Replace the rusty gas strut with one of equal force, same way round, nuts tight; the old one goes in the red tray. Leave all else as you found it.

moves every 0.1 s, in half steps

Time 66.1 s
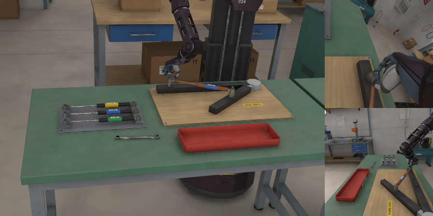C529 R522698673500600500419500558002t515528590i516549592m505536556r492534550l482533545e527610708

R502500501500484500500t500507497m500500498r500501498l500501498
R500500500500440500500
R498500499500398500500
R498502499501376498500m500501499r500501499l500501499e450480543
R499502502501370498500e429500573
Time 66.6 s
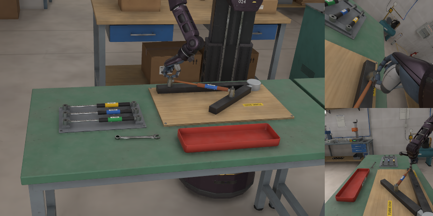C529 R522698673500600500400500504002t514528590i517549592m505537553r492535548l482534543e521607713

R502504501501368498500e417520601
R500502500500370500500e423530612
R500502500500370500500
R498502499499372502500e456506588
R500502500500380500500
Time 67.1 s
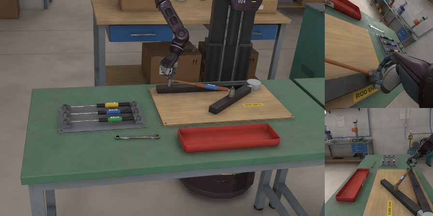C529 R521698673500600500452500412003t514528590i517549592m505537553r492535548l482534543e504610736

R500502500502388501500t502506498i500493496r500501499l500501500e480502548
R500502500500428500500t501503499i500497498
R499502502497478501500t500499500i500501500r500499500l500499500
R499502502500540500500t499497500i500503500r500499501l500499500
R501502503500590500500t499495500i501505500
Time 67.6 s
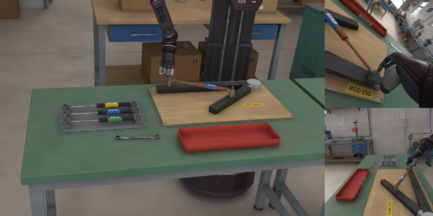C529 R521698673500600500492500400004t515527590i516550591m505537553r492535547l481534543e502610742

R501500503500620500500t499495501i499507500m500499503r500500502l500500502e519518458
R501498503499628502500m500500505r500499505l501499503
R502498501499630502500t500499500i498503500m500500505l501499505
R505502502501630503500m500500505e552526420
R506502505502628501500m500500505r500500502l500500503e562500407
